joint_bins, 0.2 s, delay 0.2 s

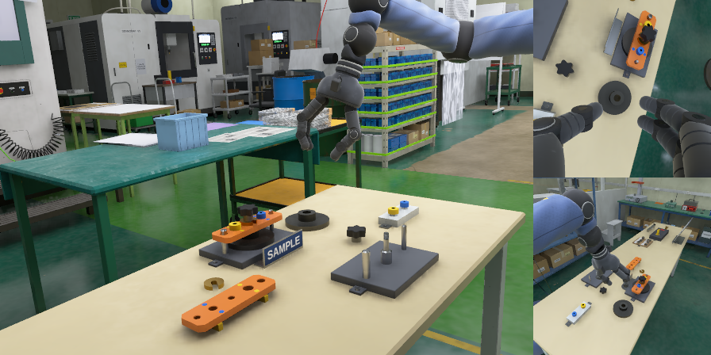R joints 77 67 -64 115 -84 -10 157, 753 -419 194, 38 12 -92, 86 -40 30, 51, tips 0 -40 176, 15 34 177, -15 34 177. Torso joints 679. Base. Camera 833 729 417, 5 -97 -25, -100 -3 -6

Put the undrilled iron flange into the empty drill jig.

147 116 95 113 127 134 117 92 128 128 128 128 128 128 128 128 128 128 128 128 128
